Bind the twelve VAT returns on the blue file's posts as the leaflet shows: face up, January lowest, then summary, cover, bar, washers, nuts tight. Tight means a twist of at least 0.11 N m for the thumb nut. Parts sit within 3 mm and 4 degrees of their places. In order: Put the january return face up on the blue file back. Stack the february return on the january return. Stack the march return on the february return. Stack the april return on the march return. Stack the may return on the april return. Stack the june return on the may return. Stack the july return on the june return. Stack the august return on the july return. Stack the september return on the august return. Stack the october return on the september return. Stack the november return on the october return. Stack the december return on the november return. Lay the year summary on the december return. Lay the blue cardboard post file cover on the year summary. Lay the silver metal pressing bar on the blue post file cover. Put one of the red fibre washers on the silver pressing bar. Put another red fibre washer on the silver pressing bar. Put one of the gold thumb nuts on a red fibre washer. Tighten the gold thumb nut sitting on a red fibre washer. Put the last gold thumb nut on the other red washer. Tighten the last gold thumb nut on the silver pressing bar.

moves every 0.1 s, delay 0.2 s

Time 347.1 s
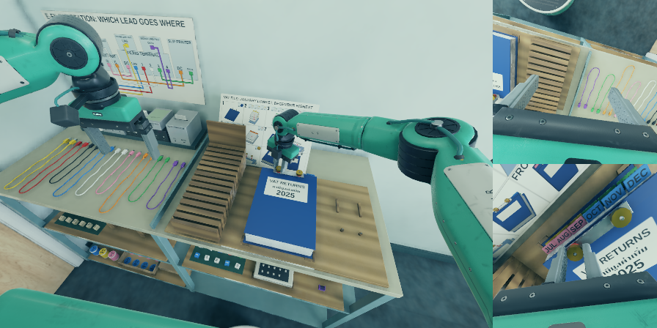C545 R532651389500600500571500430025e585564319 L434580333500600501401500515110e354544290

R500500499500547500500
R500500500501547500500
R500500500501547501500
R500500500500547501500
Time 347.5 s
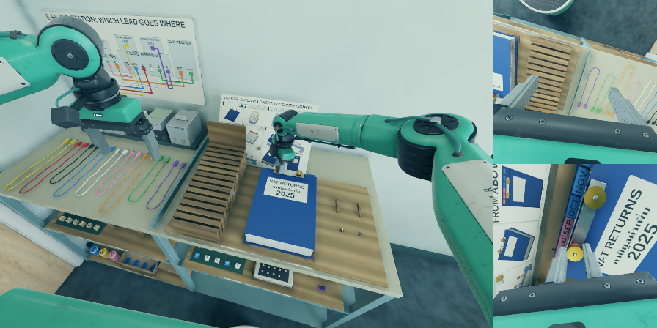C545 R533651389500600500515500401025e584562320 L434580333500600501401500514110e354544290

R500500500500544501500
R500500501501528501500
hold
hold
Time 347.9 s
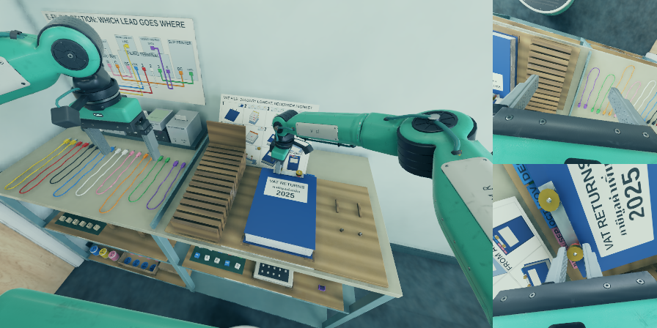C545 R533651389500600500449500414025e583560320 L434580334500600501401500514110e354544291

hold
R500500501501500500510
R500500501501500500507
hold
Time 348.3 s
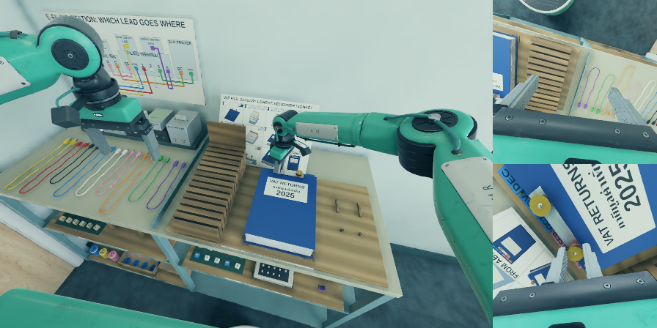C545 R532651389500600499441500419025e583560320 L434580334500600501401500515110e354544291

hold
R501498497500497500500
R501499497500491500500
R501501498500478500500
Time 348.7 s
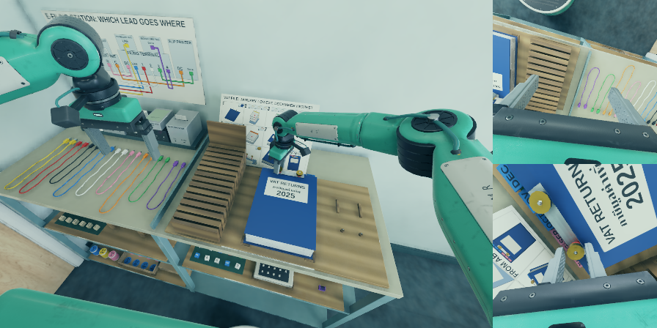C545 R532651389500600500442500419032e583560319 L434580333500600501401500515110e354544290

R501501498500461500500
R501499499500450500500
R501499499501447500500
R501499498501446500500
